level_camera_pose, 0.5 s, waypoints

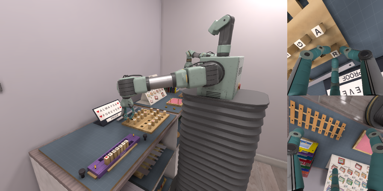R 514 213 1547, 0 100 0, -64 0 -76, 142, tips 0 -82 147, 71 41 147, -71 41 147. L -126 423 885, 0 100 0, -57 0 -82, 26, tips 0 20 147, 17 -10 147, -19 -11 147. Base. Camera 492, -1 28 96, 100 2 0
R628553637500600500436500424142t500500500i500500500m500500500 L468606471500600500443500418026t500500500i500500500m500500500 B500500500

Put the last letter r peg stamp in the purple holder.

L468604471500600500443500418002t500493498i492505498m508505498 B500499500
